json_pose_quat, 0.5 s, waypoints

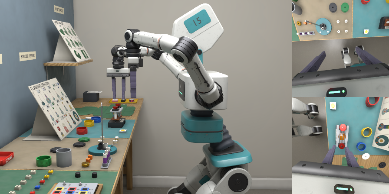R 475 -233 159, -1 0 -100, 97 -23 -1, 41. L 397 193 242, 0 0 -100, 0 -100 0, 128. Base. Camera 414 1798 476, -5 -99 -15, -100 5 0
{"right": {"position": [0.475, -0.233, 0.159], "rotation": [0.003, -0.785, -0.619, 0.003], "gripper": 0.041}, "left": {"position": [0.397, 0.193, 0.242], "rotation": [0.000, 1.000, 0.001, 0.000], "gripper": 0.128}, "base": [0.000, 0.000, 0.000]}

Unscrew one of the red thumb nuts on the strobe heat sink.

{"right": {"position": [0.478, -0.234, 0.155], "rotation": [0.001, -0.819, -0.573, 0.000]}}
